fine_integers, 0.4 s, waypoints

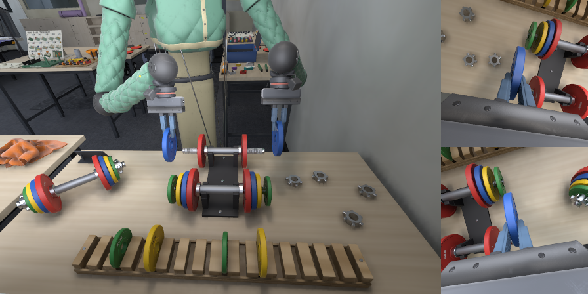R 604 -185 997, 33 -11 -94, -32 -95 0, 15. L 709 161 1018, 33 -11 -94, -32 -95 0, 15. Base. Camera 1212 -159 1365, -78 19 -59, 26 96 -3
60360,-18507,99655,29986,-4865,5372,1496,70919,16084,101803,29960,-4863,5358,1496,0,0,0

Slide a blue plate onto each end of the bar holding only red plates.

52538,-16762,92438,29971,-4869,5413,0,64428,18495,92592,29978,-4871,5372,0,0,2,1
